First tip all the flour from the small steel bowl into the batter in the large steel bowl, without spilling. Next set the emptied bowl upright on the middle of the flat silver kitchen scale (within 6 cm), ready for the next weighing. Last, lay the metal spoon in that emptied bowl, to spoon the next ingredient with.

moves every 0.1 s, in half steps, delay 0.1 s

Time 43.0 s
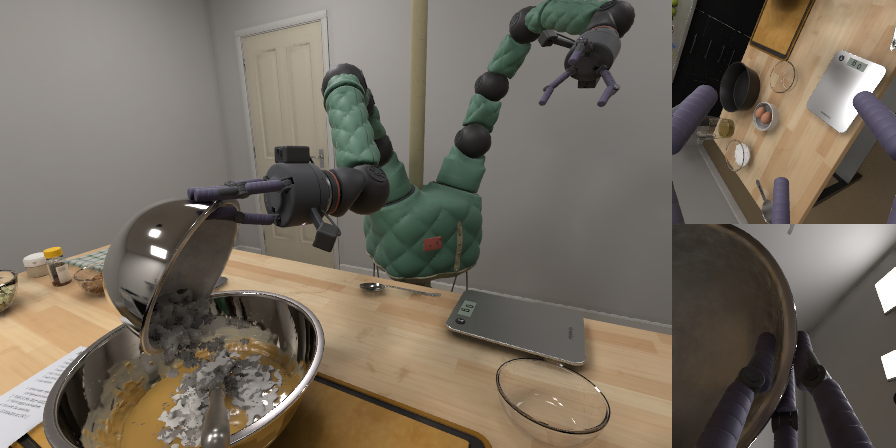C517 R465522343423487438558446439015e506485457 L613495426439558446458534584102e648441546

R542508500503492524500
R532504500501494518500
R522502501501494514500
R512498501
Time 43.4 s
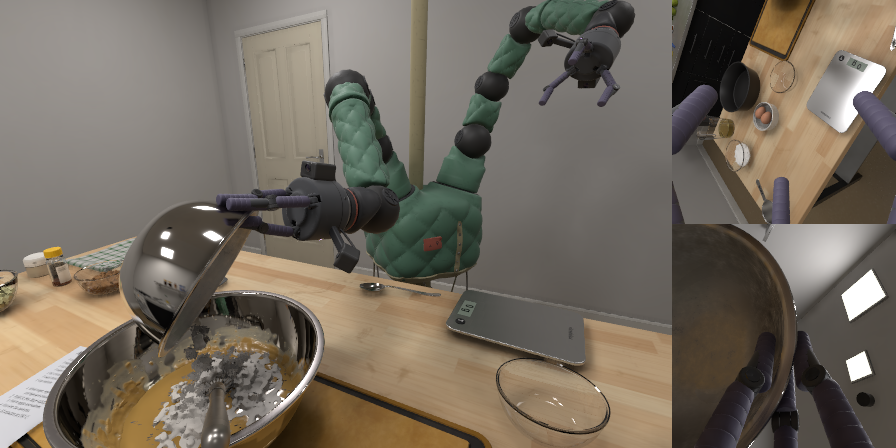C517 R472524342429478433568456442015e507488456 L613495426439558446458534584102e648441546

hold
R502494504500500502500
hold
hold
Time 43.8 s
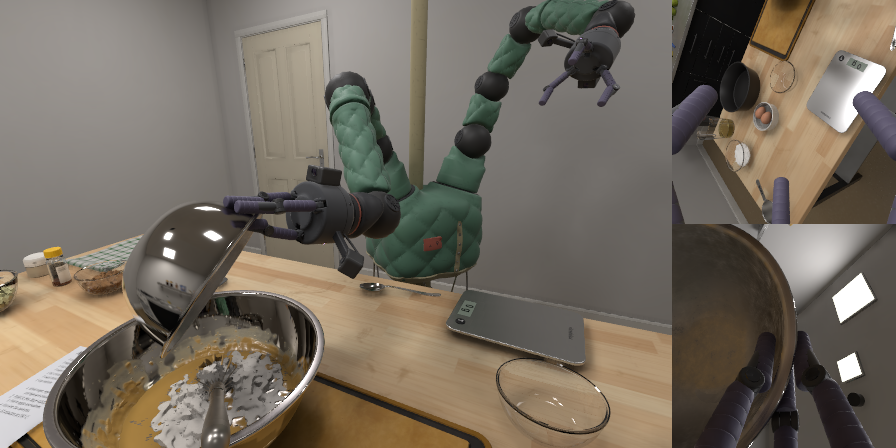C517 R474525342431476432571459443015e507489456 L613495426439558446458534584102e648441546

R502494504500500502500
hold
hold
hold
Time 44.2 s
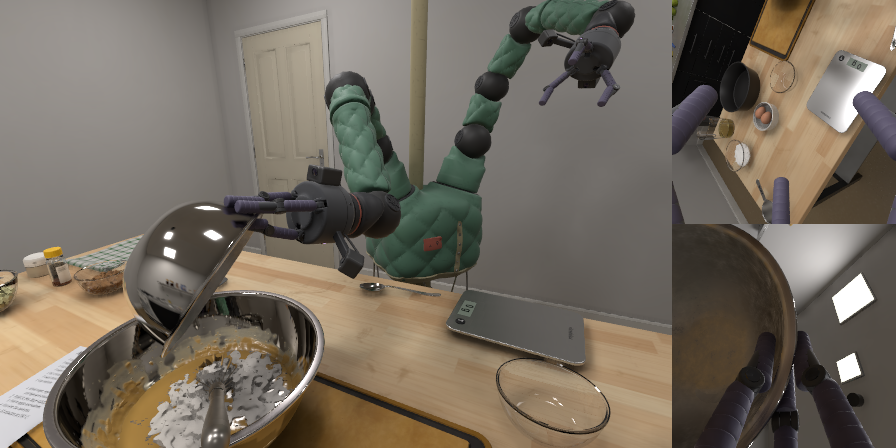C517 R474525342431476432571459443015e507489456 L613495426439558446458534584102e648441546

hold
hold
hold
hold
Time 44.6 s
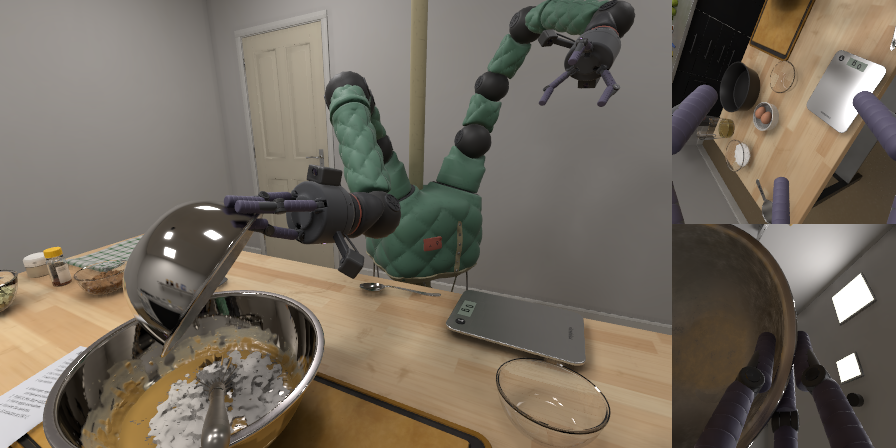C517 R474525342431476432571459443015e507489456 L613495426439558446458534584102e648441546

hold
hold
R494490502500500496500
R486484503499500488500
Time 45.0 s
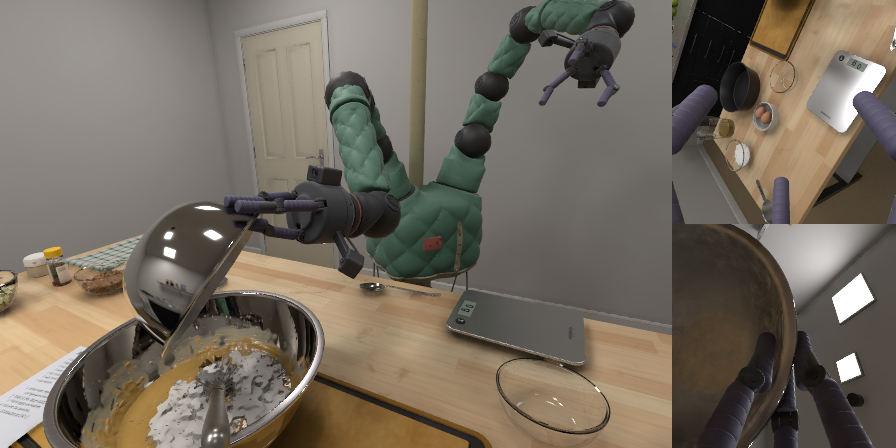C517 R474525342431476432571459443015e507489456 L613495426439558446458534584102e648441546

R472472504499500476500
R460462506500500464500
R452454509499500450500
R453450513499500440500
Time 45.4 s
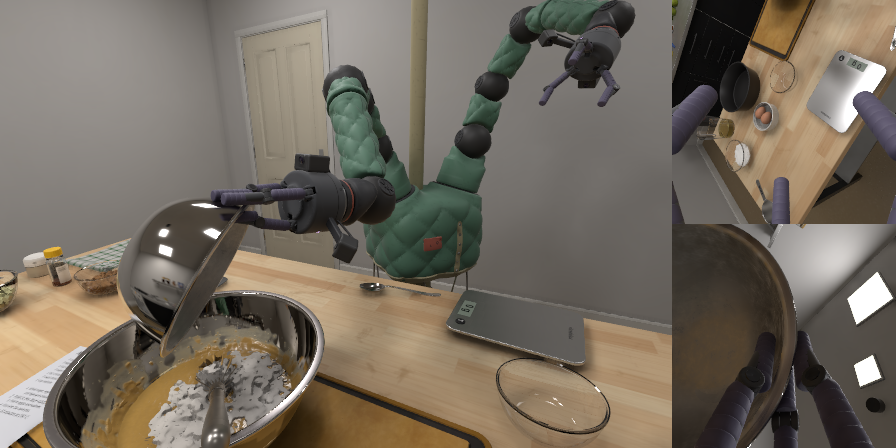C517 R468521342428487432563448443015e505481460 L613495426439558446458534584102e648441546

R473460520496500432500
R504474528496500430500
R546496541496500430500
R581514552498500430500
